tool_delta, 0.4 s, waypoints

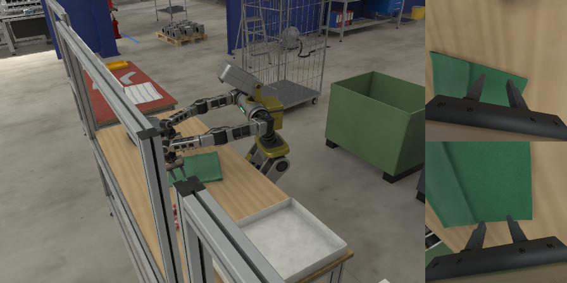R -278 1111 1767, 26 96 4, -96 26 -10, 46. L -251 1112 1506, 26 97 3, -96 26 -11, 46. Base. Camera 1977, -3 51 86, 100 6 0

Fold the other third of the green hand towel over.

R489558499475500498500 L490554499475500499500 B500500500
